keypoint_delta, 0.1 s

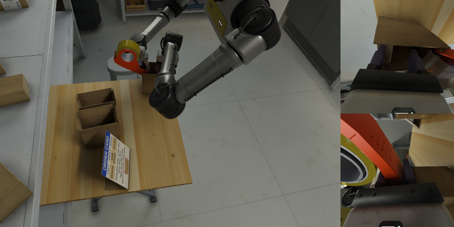R -96 823 880, 3 3 -100, -19 98 2, 30. L 30 836 883, -17 99 0, -99 -17 -1, 56. Base. Camera 1079, 6 80 60, 100 -7 0

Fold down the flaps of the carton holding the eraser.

R502515500495529501506471499 L495514500499500499499500499 B500500500
